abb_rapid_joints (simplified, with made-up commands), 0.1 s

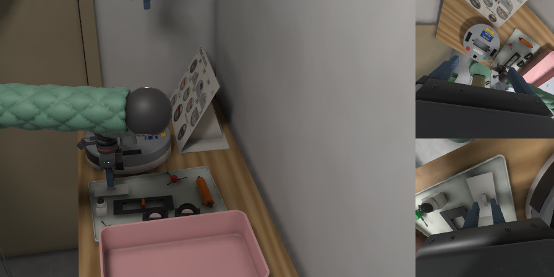R joints 93 38 -126 124 71 -61 -66, 562 -125 832, 0 0 -100, 41 91 0, 26. L joints 113 32 -94 92 110 -98 61, 796 85 1347, 0 0 -100, 0 -100 0, 110. Torso joints 744. Camera 51 -1668 1921, 43 75 -50, 87 -50 0
T_ROB_R: MoveAbsJ [93.5,38.5,-125.8,124.1,71.5,-60.9,-65.9], v10, fine, tool0;
T_ROB_R: g_MoveTo 26.2;
T_ROB_L: MoveAbsJ [113.3,32.1,-93.5,92.1,109.7,-98.0,60.8], v10, fine, tool0;
T_ROB_L: g_MoveTo 110.0;
Set_torso [743.8];

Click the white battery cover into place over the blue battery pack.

T_ROB_R: MoveAbsJ [92.8,38.2,-126.0,123.7,70.9,-60.6,-66.2], v30, fine, tool0;
